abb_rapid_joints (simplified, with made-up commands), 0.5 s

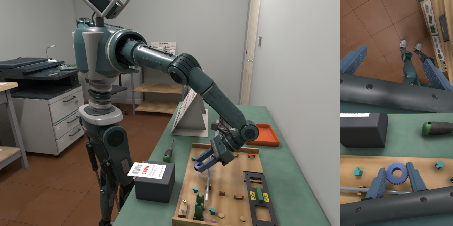R joints 50 85 -109 51 -54 94 166, 96 -618 55, -55 50 -67, 60 79 10, 40. L joints -31 114 31 121 107 -78 42, 367 328 270, 0 0 -100, 0 -100 0, 110. Torso joints 511. Base. Camera -447 -1125 532, 58 73 -35, 78 -62 -1
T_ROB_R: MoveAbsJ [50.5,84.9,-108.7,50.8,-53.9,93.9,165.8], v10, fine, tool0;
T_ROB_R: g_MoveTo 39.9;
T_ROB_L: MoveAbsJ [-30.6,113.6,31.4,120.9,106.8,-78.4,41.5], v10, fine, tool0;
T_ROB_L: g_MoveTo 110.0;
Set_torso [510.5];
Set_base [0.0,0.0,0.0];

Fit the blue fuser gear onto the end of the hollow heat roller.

T_ROB_R: MoveAbsJ [53.8,89.3,-104.5,58.6,-54.7,90.2,160.2], v80, fine, tool0;
T_ROB_R: g_MoveTo 30.0;
Set_base [0.1,0.1,0.0];
